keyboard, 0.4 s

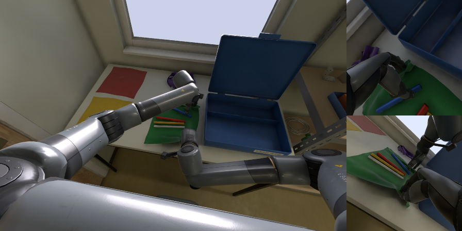R 55 642 286, 2 99 17, 14 -17 97, 0, tips 15 42 123, 24 49 124, 6 50 126, -13 47 121. L 93 647 487, -7 96 -28, -49 -28 -83, 70, tips 17 -3 124, 28 -90 125, 6 -90 124, -16 -90 121. Base. Head 10 56. Camera 1476, 0 83 56, 100 0 0

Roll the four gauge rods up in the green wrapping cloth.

L> d5 w9 q3
